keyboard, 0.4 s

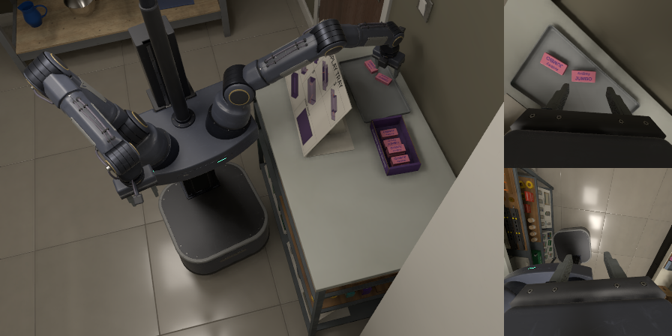R -400 1262 656, 0 100 0, -90 0 -43, 60. L 433 1454 1281, 13 98 14, 76 0 -66, 71. Base. Camera 1545, -5 86 51, 100 6 0

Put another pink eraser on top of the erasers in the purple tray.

L> f19 w12 q1
